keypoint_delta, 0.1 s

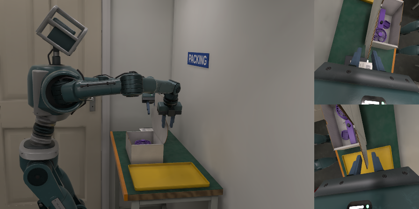R 62 373 1540, -7 94 34, 98 -1 20, 30. L -18 390 1923, 10 82 -56, -98 -1 -19, 30. Base. Camera 594, 1 17 98, 100 -3 0

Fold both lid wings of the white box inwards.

R500500499529500508471500496 L500500501529500506470500494 B500500500
